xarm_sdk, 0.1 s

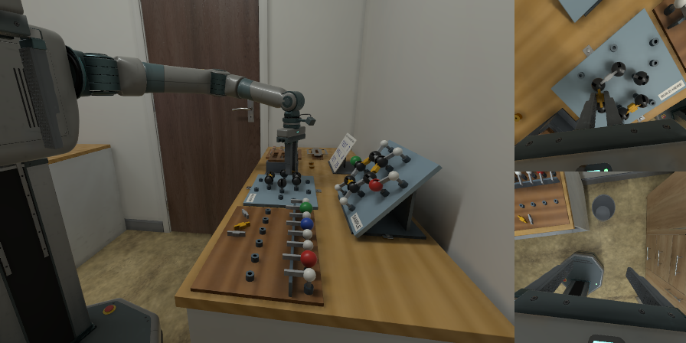R 453 -172 288, 0 0 -100, 0 -100 0, 128. L 563 607 57, 0 0 -100, -26 -97 0, 18. Base. Camera 834 -285 337, -40 87 -29, 91 42 -2
right.set_servo_cartesian([452.6, -171.7, 287.6, 179.9, 0.1, -0.1])
right.set_gripper_position(850)
left.set_servo_cartesian([563.4, 607.4, 57.2, 179.9, 0.0, -15.0])
left.set_gripper_position(121)
base.move(0.0, 0.0, 0.0)

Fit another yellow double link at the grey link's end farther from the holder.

right.set_servo_cartesian([452.7, -171.8, 288.1, 179.9, 0.2, -0.1])
left.set_servo_cartesian([563.5, 607.5, 51.5, 179.9, -0.1, -15.0])
left.set_gripper_position(95)
base.move(0.1, 0.0, 0.0)
